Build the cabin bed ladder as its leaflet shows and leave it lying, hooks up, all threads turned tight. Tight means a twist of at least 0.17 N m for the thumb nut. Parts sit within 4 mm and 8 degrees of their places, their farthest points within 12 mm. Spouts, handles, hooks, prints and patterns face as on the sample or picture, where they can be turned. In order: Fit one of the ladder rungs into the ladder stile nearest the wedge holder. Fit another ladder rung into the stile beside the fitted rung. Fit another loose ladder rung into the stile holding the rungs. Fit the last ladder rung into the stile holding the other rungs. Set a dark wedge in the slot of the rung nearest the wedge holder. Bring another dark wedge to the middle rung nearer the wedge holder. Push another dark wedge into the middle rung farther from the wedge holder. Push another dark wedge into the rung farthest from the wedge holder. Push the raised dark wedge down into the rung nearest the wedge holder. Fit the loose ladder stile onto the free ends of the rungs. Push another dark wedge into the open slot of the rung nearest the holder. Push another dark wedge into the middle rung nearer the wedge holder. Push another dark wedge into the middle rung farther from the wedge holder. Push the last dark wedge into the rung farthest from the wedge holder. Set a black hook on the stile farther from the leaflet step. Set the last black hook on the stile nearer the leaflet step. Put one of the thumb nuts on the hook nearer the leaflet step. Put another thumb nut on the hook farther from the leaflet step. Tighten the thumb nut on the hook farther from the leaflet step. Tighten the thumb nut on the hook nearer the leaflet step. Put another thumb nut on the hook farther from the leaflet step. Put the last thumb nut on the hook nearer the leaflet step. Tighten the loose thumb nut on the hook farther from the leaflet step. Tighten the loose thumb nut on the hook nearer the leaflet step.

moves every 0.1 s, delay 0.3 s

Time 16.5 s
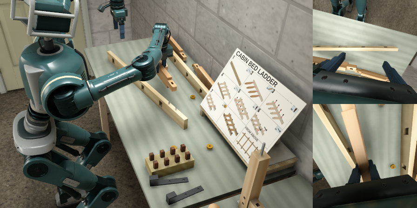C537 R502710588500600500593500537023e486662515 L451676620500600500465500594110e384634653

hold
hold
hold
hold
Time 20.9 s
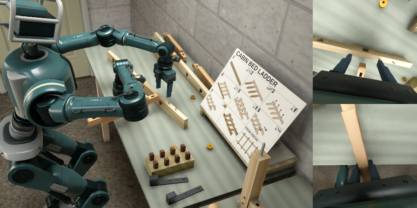C537 R465723529500600500555500416023e482662456 L508719556496600497555500416075e442664591

R503521502 L510519507
R503522502 L506522504
R504517502 L502524501
R504511503 L500524500
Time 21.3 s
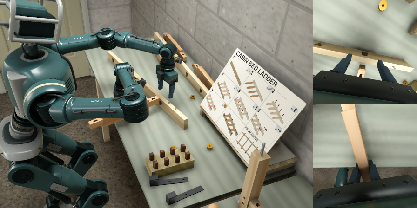C537 R466728529500600500555500416023e482664456 L511723558496600497554500416075e443666589

R503505502 L500521499
L500518500
L500510500
hold
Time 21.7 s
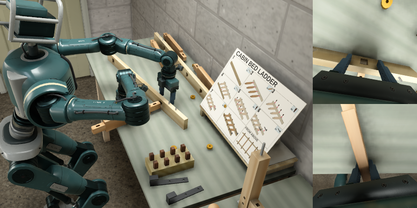C537 R468736530500600500555500416023e483668458 L512733558496600497554500416075e444673588

hold
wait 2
R504499503
R507499505
R508499506
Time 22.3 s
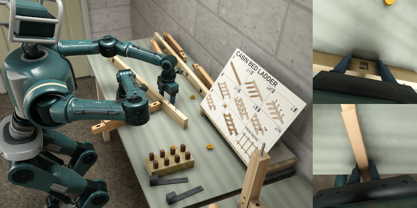C537 R468736530500600500555500416023e483668458 L512737558497600497554500416075e444675588

R508499506e501497503
R509499506e500496505
R511499506 Le499498500
R511499506
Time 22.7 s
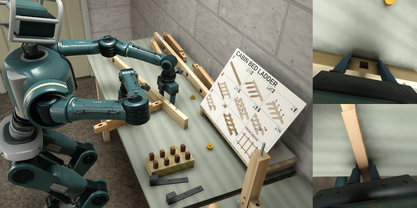C537 R471735532500600500555500416023e484668459 L512737559497600498554500416075e444675588

R510499506
R507500505
hold
R502499501
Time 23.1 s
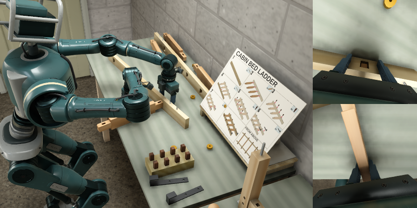C537 R474735534499600500555500417023e484667461 L512737559497600498555500416075e444674588

hold
hold
R507499505
R513499508
R515499510
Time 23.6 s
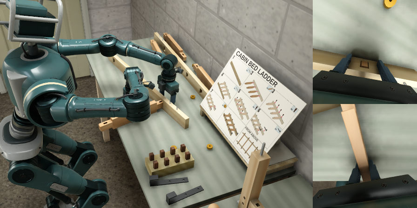C537 R475735535500600500555500416023e484667462 L512737559497600498555500416075e444674588

R517499511
R517499511
R516500509
R511500506
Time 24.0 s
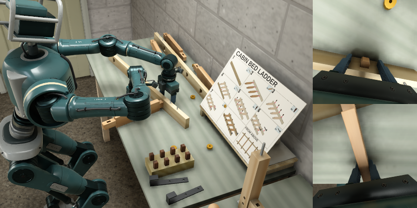C537 R479735537499600500555500416023e484668464 L513737559498600498555500416075e444674588

hold
hold
hold
hold
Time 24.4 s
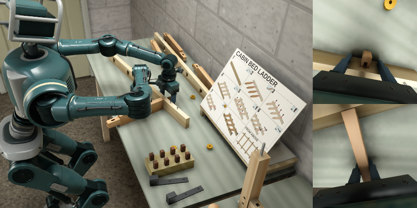C537 R483735540499600500555500417023e484668466 L513737560498600498555500416075e444674588

R503499501 L498502496
R501499500 L500502497
L500501498
R500499500
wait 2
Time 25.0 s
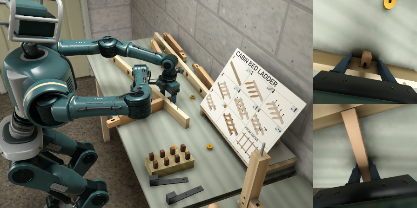C537 R483735540499600500555500416023e484668466 L513737559497600497554499416075e444675586

L501500501
R500500500500500499519 L503501501
hold
R500499500 L501500501
hold
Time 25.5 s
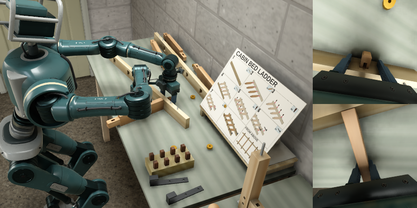C537 R483736540500600500555500416023e484668466 L513737560497600497554500416075e444675585

hold
hold
R500491500 L500489500
R500480500 L500477500
R500468500 L500465501
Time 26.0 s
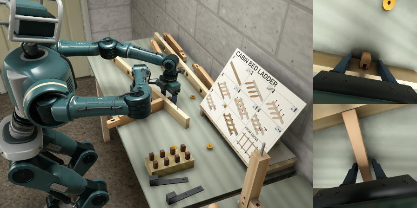C537 R483735540500600500555500416042e484668466 L514737560497600497554500416075e444676584

R500463500 L500459501
R500468500 L500465500
R500478500 L499476499
R500490500 L500488500
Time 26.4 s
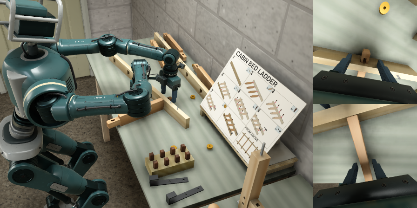C537 R483727540500600500555500416042e484665465 L514728560497600497554499416075e444671584

R500497500
hold
hold
hold
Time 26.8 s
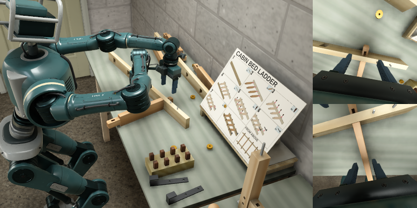C537 R483717540500600500555500416042e483660465 L514716560497600497554500416075e444666583

hold
L499501500
hold
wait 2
B502502503
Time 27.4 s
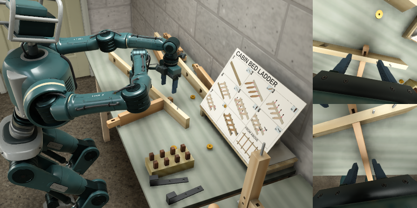C537 R483717540500600500555500416042e483660465 L514717560497600497554500416075e444666583

B505507513
B509514527
B513521541
B517527551
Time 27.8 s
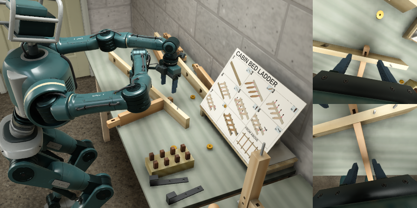C537 R483717541500600500555500417042e483660466 L514717561497600498555500416075e444666584

B519531559
B520533563
B520534565
B519532563
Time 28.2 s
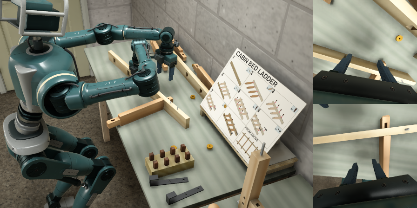C537 R481717567500600500566500425042e491660489 L509717592497600497565500424075e438666601

L500500499 B518529558
B516525549
B512520538
B508513525
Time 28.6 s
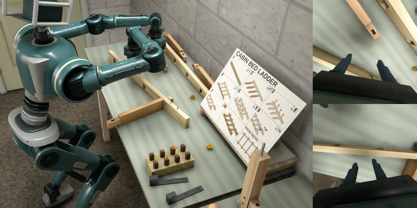C537 R472717604500600500580500440042e498660529 L495717634498600496579499439075e423666629

B504505511
hold
hold
hold
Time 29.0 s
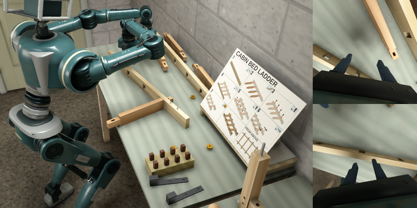C537 R465717623501600500585499448042e497660555 L484717655498600496585499447075e412666645

hold
hold
hold
R512499497500497499510
R525499493499494499500
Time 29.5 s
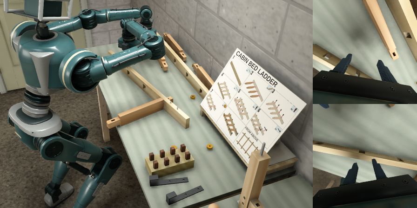C537 R465717623500600500585500448042e498660555 L485717654498600496585500447075e412666645

R538499489499491498500
R547499486499489497500
R552499485498488497500
R552500485498488497500e504500479
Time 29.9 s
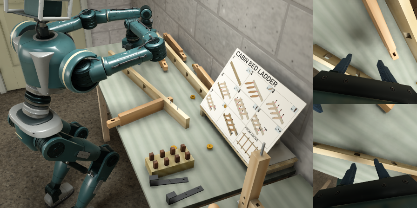C537 R473716621502600499589498454052e499661552 L485717654498600496585500447075e411666645

R552500486499488496500
R552498486499487496500
R552499486499487496500
R552499486500487497500
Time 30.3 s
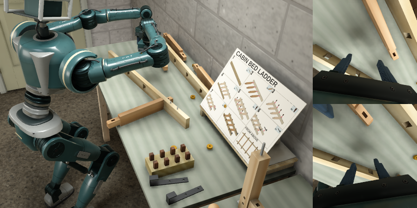C537 R496716614506600498595493470052e502662542 L485717654498600496585500447075e411666645

R552499486500488497500
R552499486500488496500e501500492
R552499486500487496500e500498493
R552499487500487496500
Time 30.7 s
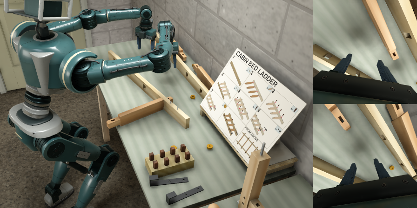C537 R519715608511599499599489490052e503664535 L485717654498600496585500447075e411666645

R552500487500487496500
R552499487500487496500
R550501487501488496500
R547504489501489496500
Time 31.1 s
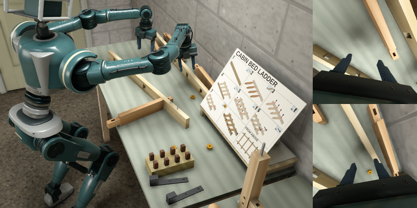C537 R542715601516599502598484508052e503664532 L485717654498600496585500447075e411666645

R533510492500492497500
R517514497500495498500
R507510500
R502503500
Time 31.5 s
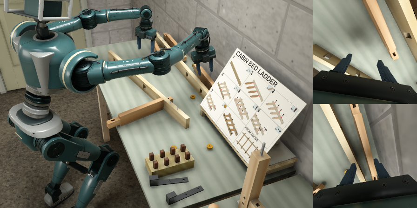C537 R563716596520598506595479525052e503667535 L485717654498600496585500447075e411666645

hold
hold
hold
R499505508
R498511516
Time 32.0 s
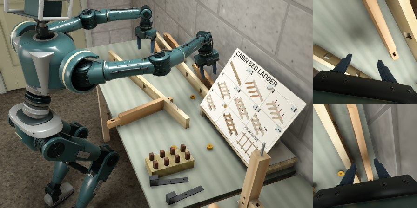C537 R566720595521597507593478528052e503669537 L485717654498600496585500447075e411666645

R498516518500499500500
R500519515
R502521510e497508512
R503522505e498508509
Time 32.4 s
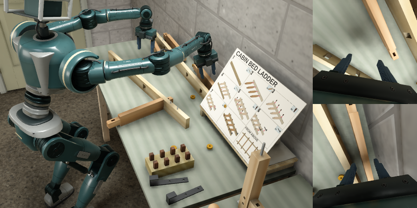C537 R566723600521597507593478528052e503670540 L485717654498600496585500447075e411666645

R504519502e498508507
R504516502
R502509500
hold
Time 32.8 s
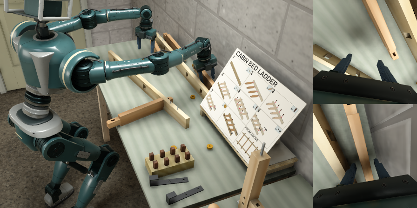C537 R567732603521597507593478528052e502674546 L485717654498600496585500447075e411666645

R500500500
R500500500501500500460
R500500500500500500460
R500500500500500500460
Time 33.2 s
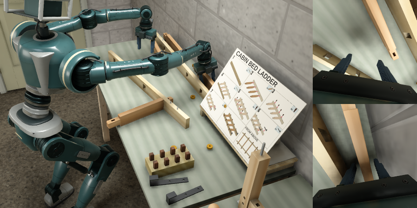C537 R567736603521597507593478528052e502676548 L485717654498600496585500447075e411666645

R500500501500500500460
R500500500
hold
hold
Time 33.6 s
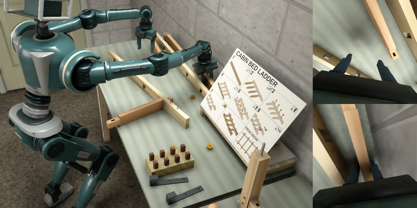C537 R567736603521597507593477528028e502676547 L485717654498600496585500447075e411666645

hold
hold
hold
R501501499
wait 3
R499490499
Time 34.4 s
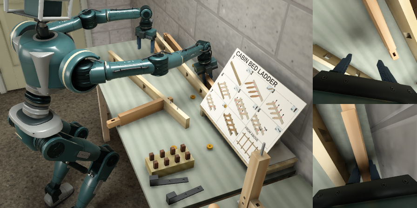C537 R567736603521597507593477528023e502676548 L485717654498600496585500447075e411666645

R497477499
R494461499
R489453499
R476458502e501476481
R464468506
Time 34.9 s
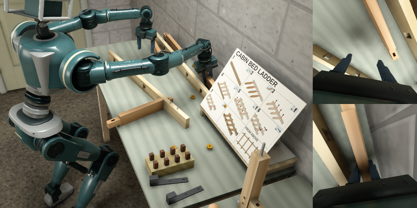C537 R567731603521597507593478528023e502674546 L485717654498600496585500447075e411666645

R456480508
R451488509
R449493510
R449495510
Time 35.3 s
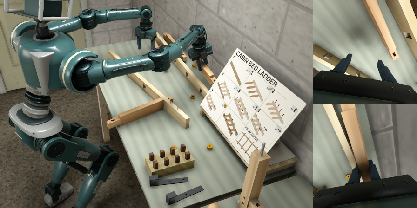C537 R557714604522597507593477528023e503665538 L485717654498600496585500447075e411666645

R450497510e499493497
R453499510
R464504508
R477507505
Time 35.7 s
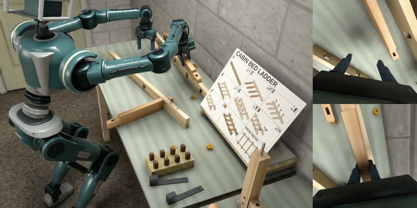C537 R535710608522597507593477528023e503663532 L485717654498600496585500447075e411666645

R489505503
hold
R500500500
hold
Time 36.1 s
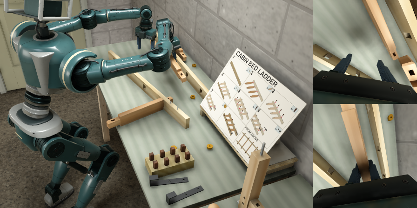C537 R519712611522597507593477528023e503662532 L485717654498600496585500447075e411666645

B499500499
B497500492
B491500478
B485500463
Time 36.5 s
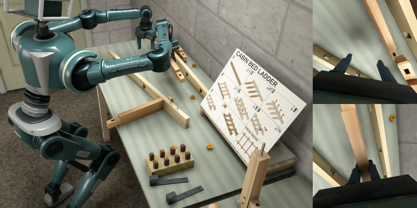C537 R519712611522597507593477528023e503662533 L485717654498600496585500447075e411666645

B480501450
B476501440
B474501434
B473502431
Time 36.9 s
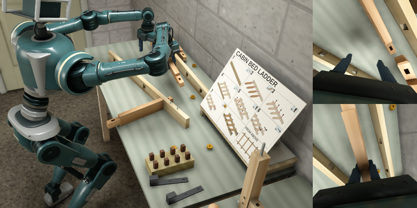C537 R519712600522597505595477522023e498662522 L488717645498600496581500442075e414666640

B474502433
B476501438
B480501448
B484501459
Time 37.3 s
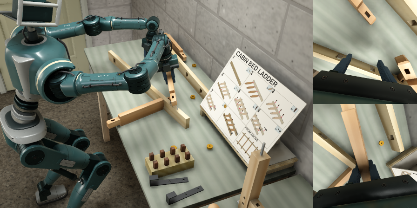C537 R516712563523597501597477503023e480662491 L494717613497600497568500427075e421666623

B490500474
B496500489
hold
hold
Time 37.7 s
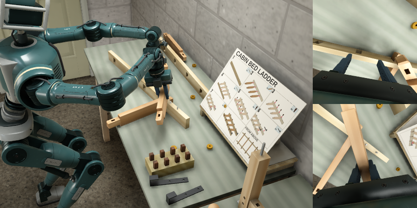C537 R507712534523597498597477487023e460662469 L494717587497600498555500417075e424666609

hold
hold
hold
hold
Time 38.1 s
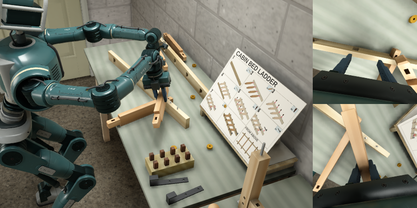C537 R506712531522597497596477485023e458662467 L494717584497600497554500416075e424666607

R488497499500503501500 L492499509
R475496498500506502500 L485500518500499500500
R462496498500509502500 L483503520
R452498496501511503500 L486507515500499500500
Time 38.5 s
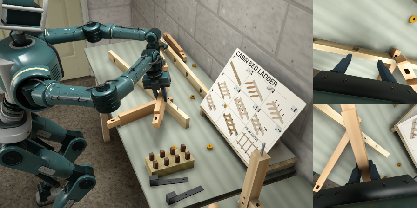C537 R506712530522597497596478484023e458662467 L494717584496600497554500416075e424666607

R448499495501512504500e492497486 L492505508
R446499496501513504500e492495487 L497501503
R446499501501515504500e496496494
R448499508502516505500e500496502
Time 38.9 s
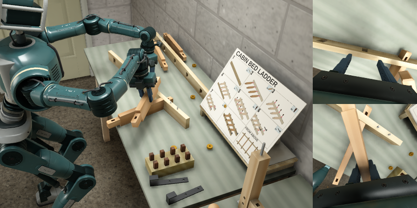C537 R488711529518598495594481470023e455662462 L487719592497600497555500416075e421665624

R452500517502516505500e505493511
R457499526502516504500
R465499536503517504500
R474499544503517504500
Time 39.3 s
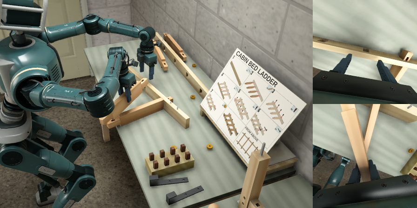C537 R464711531511599494585487449023e453660459 L487719592497600497555500416075e421665626

R480500549503516504500
R483502550504515504500e510495546
R487513542504513503500e507500538
R491525531503510502500e506509529
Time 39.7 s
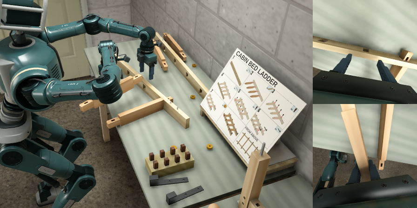C537 R451711547504600495570494429023e459657473 L487719592497600497555500416075e421665626

R495527518e505513517
R499523506501501500500e503511506
R500513501
R499503500500500500500
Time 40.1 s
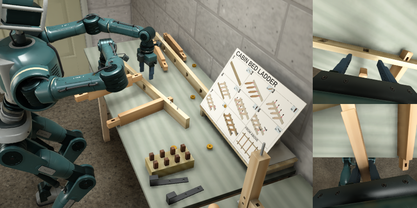C537 R445719564500600499556500417023e462657491 L487719592497600497555500416075e421665626

R500499500
hold
hold
hold
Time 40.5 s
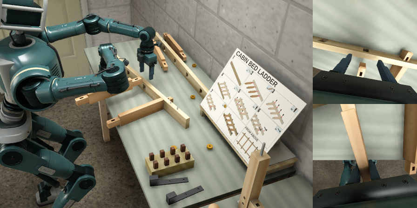C537 R445724565500600500556500417023e463660492 L487719592497600497555500416075e421665626

hold
R500499501
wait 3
R500507500 L506507503
R501516500 L512515506
R502522500 L511521505
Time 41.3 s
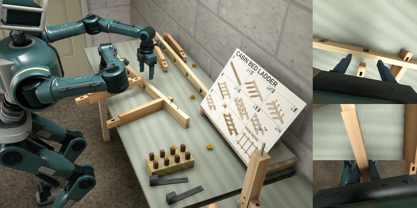C537 R445723565500600500556500417023e463660493 L487719592497600497555500416075e421665626

R503522500500501500500 L506524502
R503517502 L502524500500501499500
R504511503 L500523499
R503505502 L499522500e500507501
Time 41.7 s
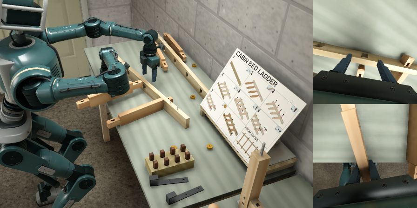C537 R446730565500600500556500417023e464664493 L490724594496600497555500416075e422669622

Re500499500 L499518500
L499510499
R500499500
hold
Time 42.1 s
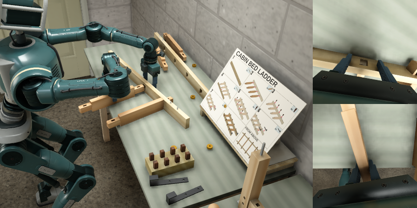C537 R447736566500600500555500417023e464667494 L491735594497600497554499416075e422674622

hold
hold
hold
hold
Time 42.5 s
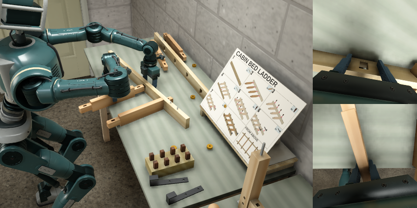C537 R447736566500600500555500416023e464667494 L491737593497600497554499416075e422674622

L500499500
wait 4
R501499499
hold
hold
hold
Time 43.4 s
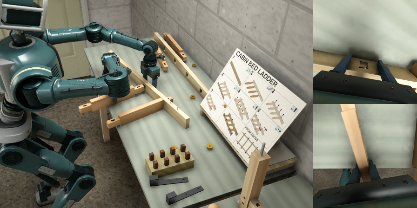C537 R447736566500600500555500416023e464667494 L491737593497600497554499416075e422674622

R503499503
R507499505
R508499505
R508499505
